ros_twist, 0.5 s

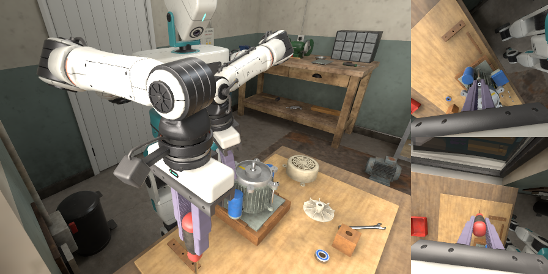R 583 -299 260, 0 0 -100, -98 -18 0, 28. L 417 -76 186, 5 20 -98, -96 29 1, 10. Base. Camera 808 -420 597, -73 49 -49, 57 82 -2

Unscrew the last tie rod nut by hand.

right_twist: {linear: {x: 0.000, y: 0.000, z: 0.000}, angular: {x: 0.00, y: 0.00, z: 0.00}}
right_gripper: {position: 0.000}
left_twist: {linear: {x: 0.000, y: 0.000, z: 0.000}, angular: {x: -0.01, y: 0.00, z: -0.01}}
left_gripper: {position: 0.018}
cmd_vel: {linear: {x: 0.000, y: 0.000}, angular: {z: 0.000}}
